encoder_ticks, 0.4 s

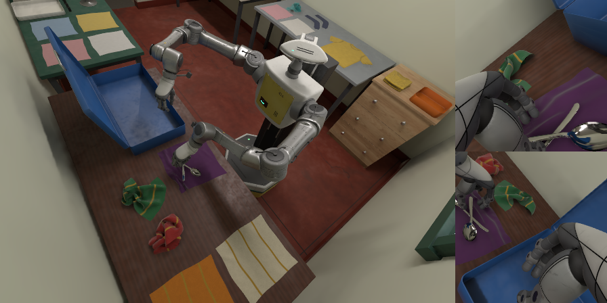R joints 77 76 -60 98 -89 67 -165, 620 -259 972, -8 -3 -100, 90 42 -9, 26, tips 15 29 134, 26 72 135, 7 72 135, -10 43 72. L joints 91 37 -93 105 52 -70 97, 687 -5 838, 0 0 -100, -100 2 0, 35, tips 15 -26 134, 26 -77 135, 7 -76 135, -11 -43 71. Torso joints 579. Base. Camera 905 474 1776, -40 -36 -84, -81 58 14
2921,2917,1364,3160,1040,2813,176,26,15,29,134,26,72,135,7,72,135,-10,43,72,3078,2472,985,3241,2635,1256,3157,35,15,-26,134,26,-77,135,7,-76,135,-11,-43,71,579,0,0,2048

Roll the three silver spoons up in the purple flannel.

2921,2917,1364,3160,1040,2813,176,26,15,30,134,26,71,135,7,71,135,-10,44,71,3075,2486,986,3252,2632,1255,3156,45,13,-19,134,26,-83,135,7,-83,135,-11,-43,71,579,0,0,2048
